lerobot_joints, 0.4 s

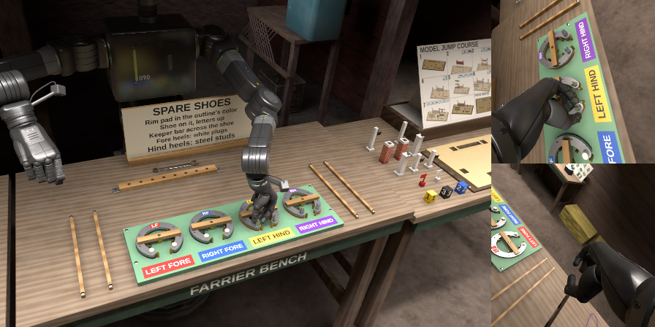R joints 90 66 -72 92 87 -71 6, 524 -357 301, 0 1 -100, 94 35 0, 10, tips 17 29 106, 17 65 108, 7 43 74, -10 40 66, -22 39 59. L joints 67 15 -65 54 52 -103 144, 580 168 58, 14 -35 -93, 34 -86 38, 18, tips 15 -31 125, 24 -64 126, 6 -63 125, -10 -40 66, -21 -39 60. Torso joints 379. Base. Camera 1366 -294 920, -72 37 -59, 41 91 7
{"right_j1.pos": 89.7, "right_j2.pos": 66.0, "right_j3.pos": -72.0, "right_j4.pos": 91.8, "right_j5.pos": 87.0, "right_j6.pos": -70.6, "right_j7.pos": 5.8, "right_grip.pos": 10, "right_thumb_x.pos": 17.3, "right_thumb_y.pos": 29.4, "right_thumb_z.pos": 105.9, "right_index_x.pos": 17.4, "right_index_y.pos": 65.0, "right_index_z.pos": 107.9, "right_middle_x.pos": 6.5, "right_middle_y.pos": 43.2, "right_middle_z.pos": 74.1, "right_ring_x.pos": -9.8, "right_ring_y.pos": 40.5, "right_ring_z.pos": 65.9, "right_little_x.pos": -21.6, "right_little_y.pos": 39.5, "right_little_z.pos": 59.4, "left_j1.pos": 67.0, "left_j2.pos": 15.4, "left_j3.pos": -64.6, "left_j4.pos": 53.8, "left_j5.pos": 52.4, "left_j6.pos": -103.0, "left_j7.pos": 143.8, "left_grip.pos": 19, "left_thumb_x.pos": 14.8, "left_thumb_y.pos": -30.6, "left_thumb_z.pos": 124.7, "left_index_x.pos": 23.8, "left_index_y.pos": -63.7, "left_index_z.pos": 125.8, "left_middle_x.pos": 5.7, "left_middle_y.pos": -63.1, "left_middle_z.pos": 125.2, "left_ring_x.pos": -9.7, "left_ring_y.pos": -40.4, "left_ring_z.pos": 65.9, "left_little_x.pos": -21.5, "left_little_y.pos": -38.7, "left_little_z.pos": 59.7, "t1.pos": 379.4, "forward.pos": 0.0, "left.pos": 0.0, "turn_left.pos": 0.0}

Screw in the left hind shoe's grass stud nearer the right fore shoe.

{"right_j1.pos": 89.6, "right_j2.pos": 66.1, "right_j3.pos": -72.0, "right_j4.pos": 91.8, "right_j5.pos": 87.1, "right_j6.pos": -70.6, "right_j7.pos": 5.8, "right_grip.pos": 10, "right_thumb_x.pos": 17.3, "right_thumb_y.pos": 29.5, "right_thumb_z.pos": 106.1, "right_index_x.pos": 17.3, "right_index_y.pos": 64.8, "right_index_z.pos": 108.0, "right_middle_x.pos": 6.5, "right_middle_y.pos": 43.3, "right_middle_z.pos": 74.3, "right_ring_x.pos": -9.8, "right_ring_y.pos": 40.5, "right_ring_z.pos": 65.7, "right_little_x.pos": -21.5, "right_little_y.pos": 39.5, "right_little_z.pos": 59.5, "left_j1.pos": 67.0, "left_j2.pos": 12.3, "left_j3.pos": -62.0, "left_j4.pos": 47.7, "left_j5.pos": 54.7, "left_j6.pos": -104.7, "left_j7.pos": 166.0, "left_grip.pos": 19, "left_thumb_x.pos": 14.7, "left_thumb_y.pos": -30.6, "left_thumb_z.pos": 124.7, "left_index_x.pos": 23.8, "left_index_y.pos": -63.8, "left_index_z.pos": 125.8, "left_middle_x.pos": 5.7, "left_middle_y.pos": -63.1, "left_middle_z.pos": 125.2, "left_ring_x.pos": -9.8, "left_ring_y.pos": -40.5, "left_ring_z.pos": 66.0, "left_little_x.pos": -21.3, "left_little_y.pos": -38.7, "left_little_z.pos": 59.7, "t1.pos": 379.5, "forward.pos": 0.0, "left.pos": -0.2, "turn_left.pos": 0.0}
